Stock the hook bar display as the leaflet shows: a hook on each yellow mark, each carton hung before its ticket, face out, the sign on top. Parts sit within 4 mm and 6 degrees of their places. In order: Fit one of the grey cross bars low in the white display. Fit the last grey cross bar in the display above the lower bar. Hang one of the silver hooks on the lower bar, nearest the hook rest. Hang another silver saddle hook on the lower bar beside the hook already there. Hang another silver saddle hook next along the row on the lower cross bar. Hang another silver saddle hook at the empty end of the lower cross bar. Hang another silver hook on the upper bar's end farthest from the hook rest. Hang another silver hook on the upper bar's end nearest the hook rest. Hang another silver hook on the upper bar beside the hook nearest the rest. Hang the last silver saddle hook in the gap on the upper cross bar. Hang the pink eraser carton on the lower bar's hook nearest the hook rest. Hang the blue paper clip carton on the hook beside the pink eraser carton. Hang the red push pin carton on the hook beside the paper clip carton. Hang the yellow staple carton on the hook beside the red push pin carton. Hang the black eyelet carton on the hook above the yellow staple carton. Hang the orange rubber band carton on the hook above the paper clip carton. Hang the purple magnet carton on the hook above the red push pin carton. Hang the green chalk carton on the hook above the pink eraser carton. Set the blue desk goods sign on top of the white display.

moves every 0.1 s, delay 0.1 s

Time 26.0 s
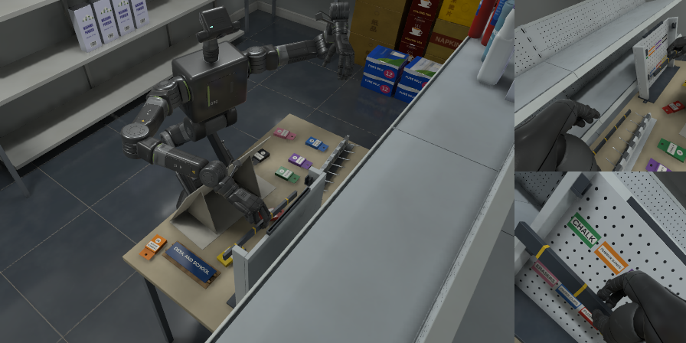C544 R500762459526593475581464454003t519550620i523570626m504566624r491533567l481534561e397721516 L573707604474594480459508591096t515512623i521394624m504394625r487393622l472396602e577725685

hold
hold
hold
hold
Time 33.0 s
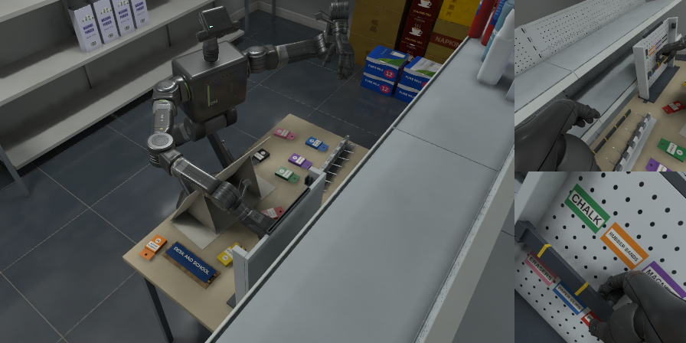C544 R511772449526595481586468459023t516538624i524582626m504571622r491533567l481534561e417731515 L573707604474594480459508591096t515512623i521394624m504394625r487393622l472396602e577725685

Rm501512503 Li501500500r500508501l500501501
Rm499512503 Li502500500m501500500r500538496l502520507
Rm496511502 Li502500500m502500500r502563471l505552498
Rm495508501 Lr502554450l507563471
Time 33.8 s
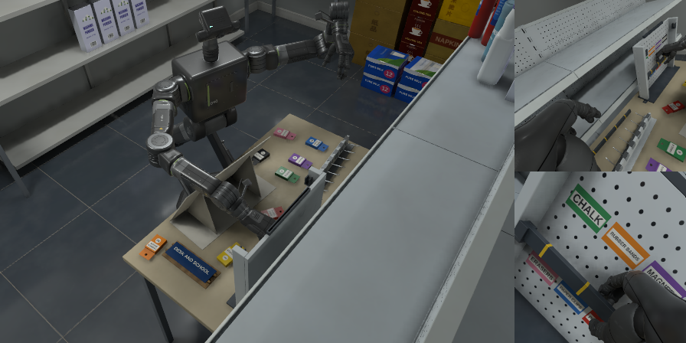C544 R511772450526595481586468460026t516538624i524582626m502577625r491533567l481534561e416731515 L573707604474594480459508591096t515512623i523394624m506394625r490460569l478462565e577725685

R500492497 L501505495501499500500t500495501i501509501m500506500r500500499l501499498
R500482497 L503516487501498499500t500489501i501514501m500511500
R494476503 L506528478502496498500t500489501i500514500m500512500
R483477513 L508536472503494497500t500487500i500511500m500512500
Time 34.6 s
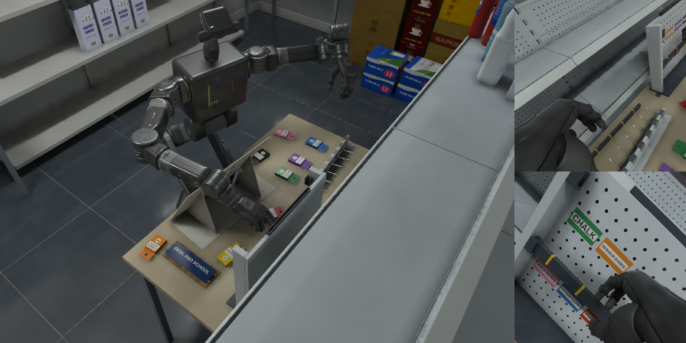C544 R502762457526595482587469462026t516539624i524582626m501578623r491533567l481534561e402725515 L578726590479596483451505587060t515492624i524419625m506415625r490460566l479461560e578730681

R462471536503485503500 L510542467503493496500t500490500i500510500m500512500
R463468536503485503500 L510543467503493496500t500491500i500505500m500510500
R463468536503484502500i499500500 L511543468504493497500t500492500i500503500m500505500
R463467536503484502500 L511543468504493497500t500497500m500503500
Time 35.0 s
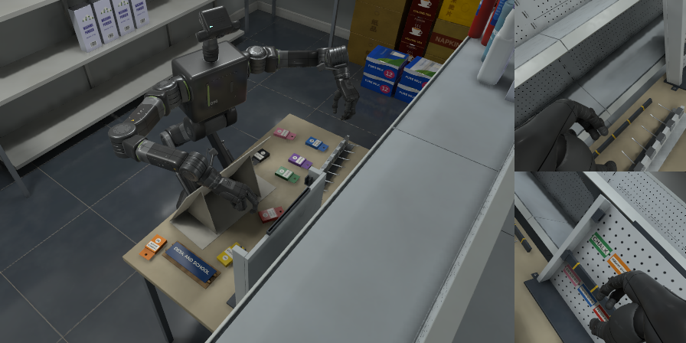C544 R487752471525596490594473478026t515540624i522583626m501578623r491533567l481534561e385722519 L582743577485598486443503582033t515479624i524432625m506429625r490460566l479461560e580735673

R463468536503485502500 L510542467503493497500t500501500
R463468536503485502500 L510543468503493496500t500495499i500504499m500505499r500500499l500500499e499512472
R461469537503485501500e475496512 L511543467503493496500t500498500i500501500m501501500
R461471537503485501500e476497514 L511542468504493496500t500495499i500502499m500502499
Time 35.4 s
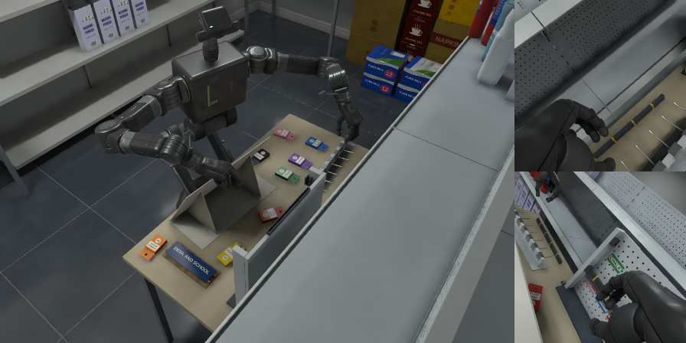C544 R472740485524597498597476496025t515540624i521583626m501578623r491533567l481534561e374721523 L587761564490599490436501577027t515475624i524433625m506433625r490460566l479461560e579741662

R460474538503486501500e476498514 L510542468503493497500t500501500i500498500m500498500
R460478538503486501500 L510543468503493497500r500500501
R463481535503487501500 L511542467503494496500i500498501
R468486530503490501500 L511542468504494496500
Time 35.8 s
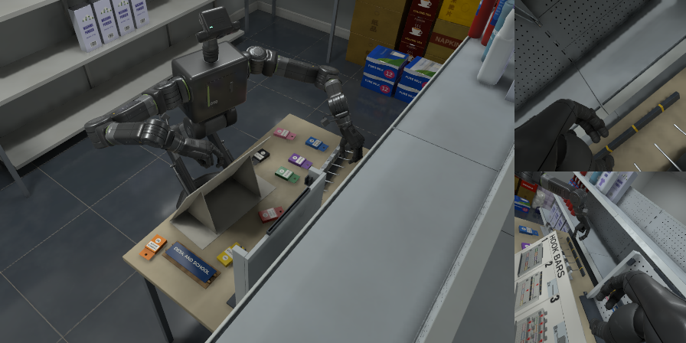C544 R457730500523597505596477514025t515540624i521583626m501578623r491533567l481534561e364721529 L591778551495600495429500570024t515473624i524434625m506433625r490460566l479461559e577746648

R478491522502493500500 L510538471503494497500
R489495512 L508532476502494497500
L506521484501496498500
L504509493
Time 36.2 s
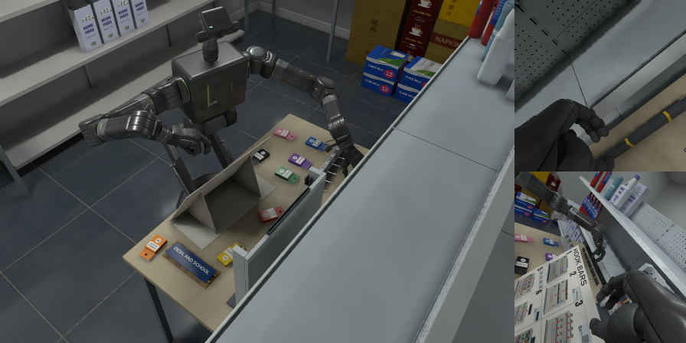C544 R447727509522597510595477523025t515540624i521583626m501578623r491533567l481534561e359722533 L595794539499600500424500564026t515474624i524433626m506433625r490460566l479461559e572752634

hold
hold
hold
R500499501
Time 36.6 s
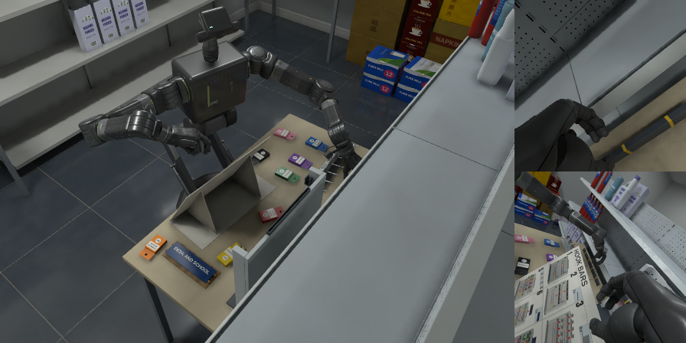C544 R447727509522597510594477523025t515540624i521583626m501578623r491533567l481534561e359722533 L596796537500600500423500563026t515474624i524433626m506433625r490460566l479461559e570752632

L500499501
R501499502
L500498502
R501499502
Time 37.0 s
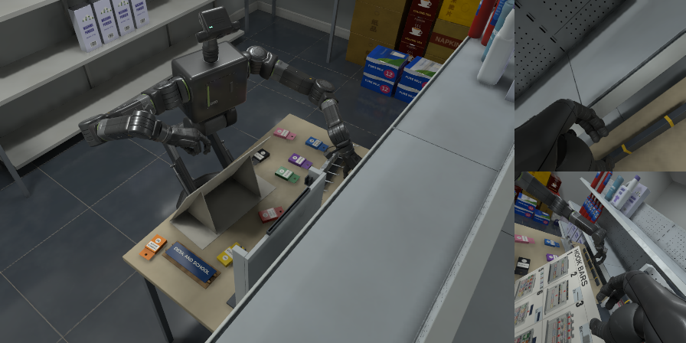C544 R447727509522597510594477523025t515540624i521583626m501578623r491533567l481534561e359722533 L596796537500600500423500563026t515474624i524433626m506433625r490460566l479461559e570752632

hold
hold
L501509502
L502518503500499500500
L501522503
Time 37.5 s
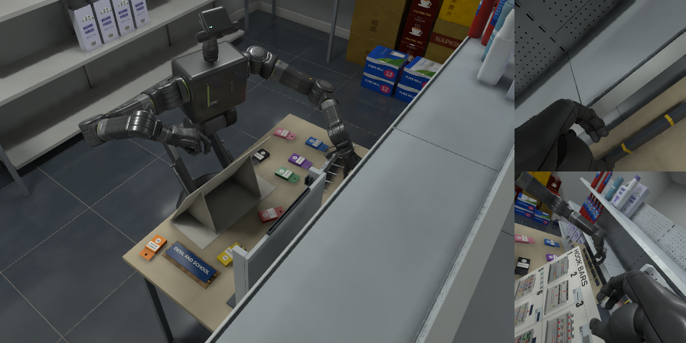C544 R447727509522597510594477523025t515540624i521583626m501578623r491533567l481534561e359722533 L596798537500600500422500563026t515474624i524433626m506433625r490460566l479461559e570753632

L501519502
L500517502
L500515502e499504500
L500509501
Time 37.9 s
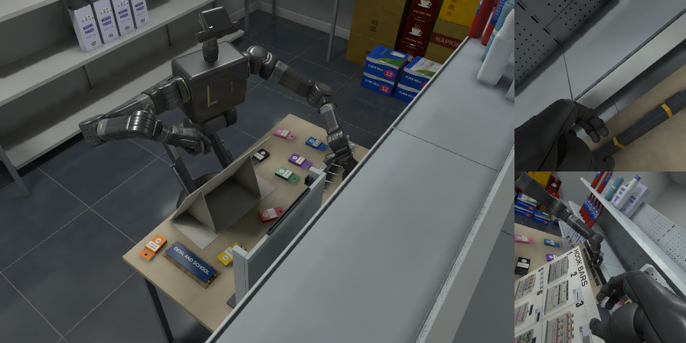C544 R447727509522597510594477523025t515540624i521583626m501578623r491533567l481534561e359722533 L596806538500600500422500563026t515474624i524433626m506433625r490460566l479461559e569757633

L500502501
hold
hold
hold
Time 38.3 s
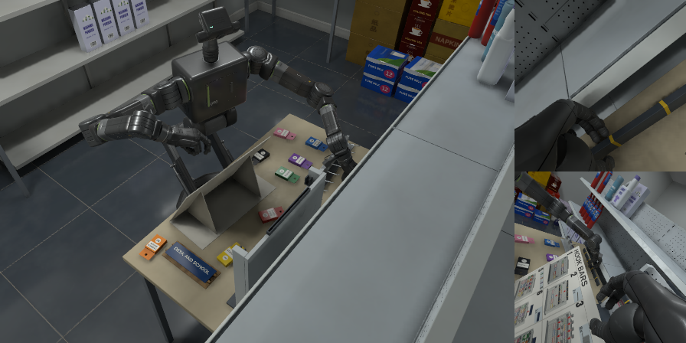C544 R447727509522597510594477523025t515540624i521583626m501578623r491533567l481534561e359722532 L596808538500600500422500563026t515474624i524433626m506433625r490460566l479461559e569757633

Lt500496501i500506500m500504501
hold
Lt500495500i500506500m500505500
Lt500494500i500506500m500506500
Lt500494500i500506500m500506500
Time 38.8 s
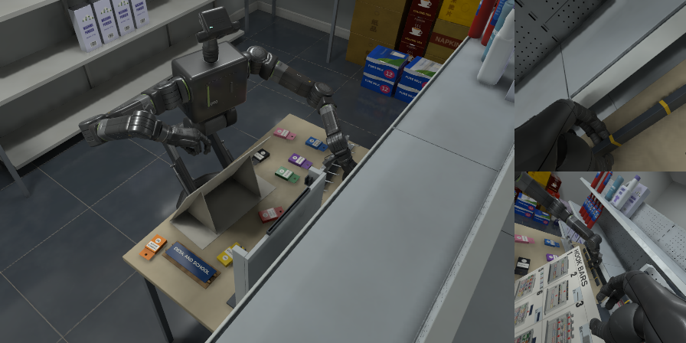C544 R447727509522597510594477523025t515540624i521583626m501578623r491533567l481534561e359722532 L596808538500600500422500563016t515469625i524439626m506437626r490460566l479461559e569757633

Lt500495500i500506500m500505500
Lt500495500i500507500m500506500
Lt500499499i500501499m500506499
Lt500497499i499504499m500501499
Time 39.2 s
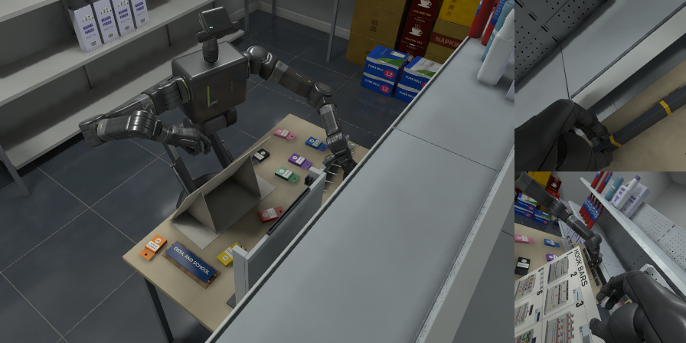C544 R447727509522597510594477523025t515540624i521583626m501578623r491533567l481534561e359722532 L596808538500600500422500563007t515466625i525444627m506443626r490460566l479461559e569757633

Lt501483494i498508496m500505496r500499498l500500499
Lt503471488i497514495m499510494r500500497l500500497
Lt504464483i496518492m499515492
Li495518492r500500497
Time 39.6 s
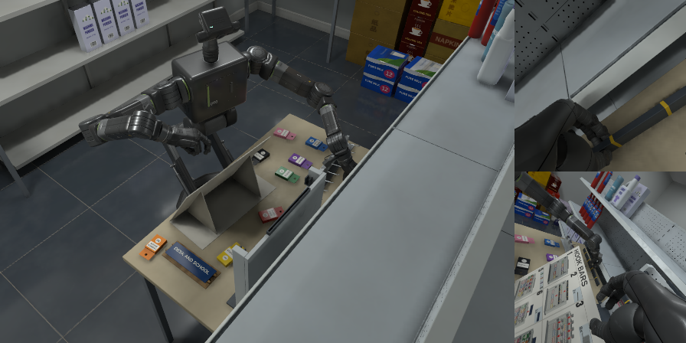C544 R447727509522597510594477523025t515540624i521583626m501578623r491533567l481534561e359722532 L596808538500600500422500563004t515464624i525445626m506444625r490460564l478461557e569757633

Lr500500497l501499498
Lt504466483l501499498
Lr500500497l501499498
hold
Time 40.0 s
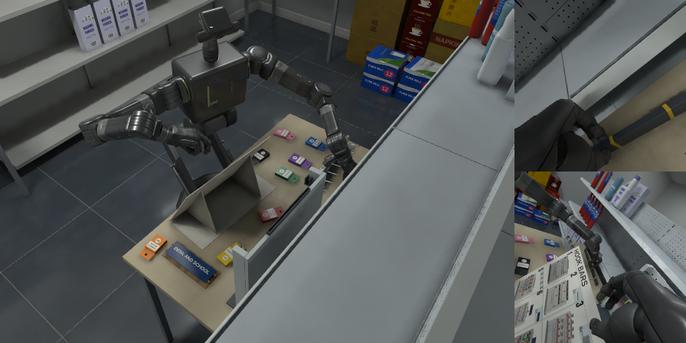C544 R447727509522597510594477523025t515540624i521583626m501578623r491533567l481534561e359722532 L596808538500600500422500563004t514463624i520445626m507444625r490460561l479460555e569757633

Rt502508497i500499500m502499501 Lr500499497l500500498
Rm503499502
Lr500499498l500500498
hold
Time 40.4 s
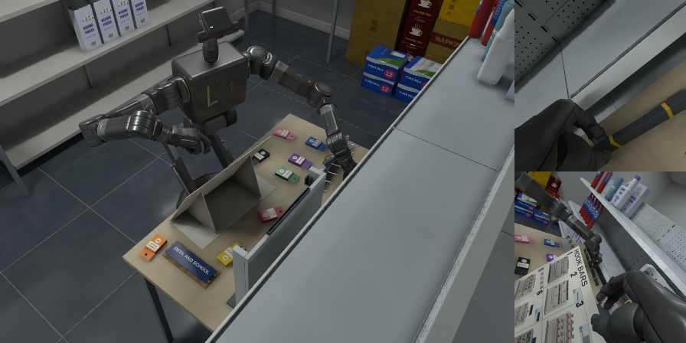C544 R447727509522597510594477523018t516546622i521582626m503577624r491533567l481534561e359722532 L596808538500600500422500563004t514463624i520445626m507444625r490459558l479459553e569757633

Lt505467484r500499498l500499499
hold
hold
Lm498516491r499498499l500499499
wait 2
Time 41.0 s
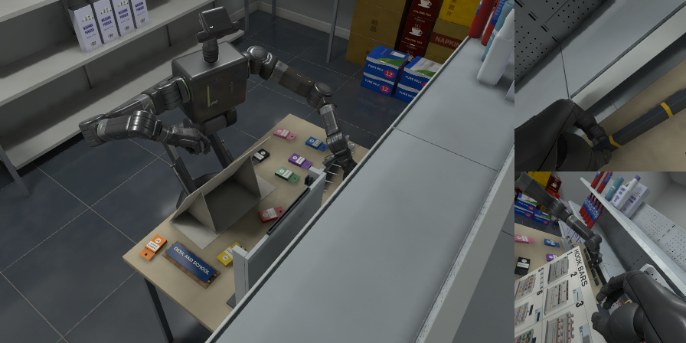C544 R447727509522597510594477523017t517547621i521582626m504577625r491533567l481534561e359722532 L596808538500600500422500563004t514463624i520445626m505444625r490458556l478458551e569757633

Li500519491m505513493
hold
hold
Lt504467484i501520491m499514492
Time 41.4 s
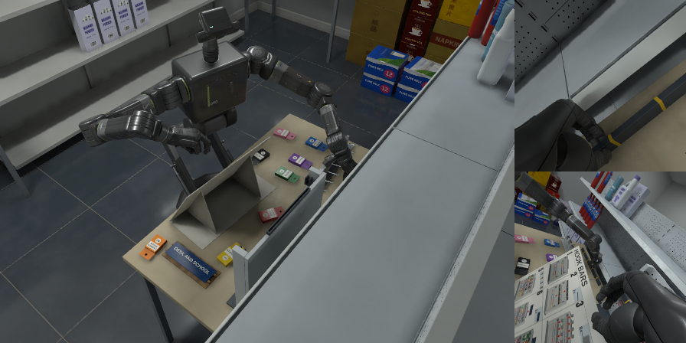C544 R447727509522597510594477523017t517547621i521582626m504577625r491533567l481534561e359722532 L596808538500600500422500563004t515463624i519444626m506445625r490457556l478458551e569757633

hold
hold
R500498503
hold
Lt503467484m497515492
